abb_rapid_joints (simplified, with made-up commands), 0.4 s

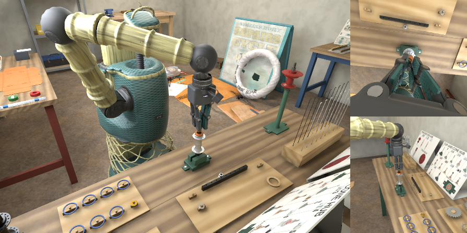R joints 161 26 34 102 -33 -76 57, 657 -164 195, 2 0 -100, -34 -94 -1, 13. Torso joints 274. Base. Camera 1081 -671 622, -63 57 -52, 67 74 0
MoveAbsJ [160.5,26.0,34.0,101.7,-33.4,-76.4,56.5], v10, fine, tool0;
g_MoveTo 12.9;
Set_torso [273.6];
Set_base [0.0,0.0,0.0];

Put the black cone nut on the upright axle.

MoveAbsJ [165.7,16.5,22.6,101.6,-21.9,-71.7,95.0], v150, fine, tool0;
g_MoveTo 7.2;
Set_base [0.0,0.1,0.0];
